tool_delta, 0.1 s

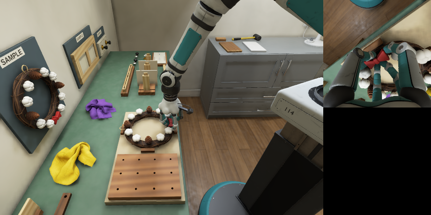R 34 581 607, 0 100 0, -100 0 -2, 12, tips 0 -18 145, 35 -11 146, 6 10 145, -6 10 146, -33 -10 145. Base. Camera 649, -1 62 78, 100 1 0

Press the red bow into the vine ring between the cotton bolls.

R500500502500500500501t500499500i501500500m500501500r500501500l499500501 B500500500
